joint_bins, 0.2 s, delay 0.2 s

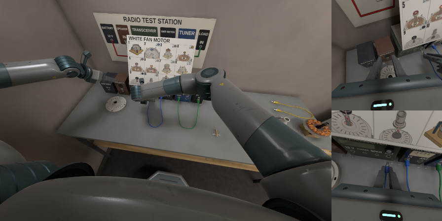R joints 81 -14 -112 75 -131 73 104, 649 214 51, 58 0 -82, 0 -100 0, 15. L joints 107 77 -121 114 -120 40 42, 650 458 199, 65 -11 -75, -18 -98 0, 37. Torso joints 748. Base. Camera 128 16 663, 58 9 -81, 15 -99 0

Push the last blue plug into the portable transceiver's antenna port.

128 128 129 119 131 123 121 0 128 128 128 128 128 128 128 74 128 128 128 128
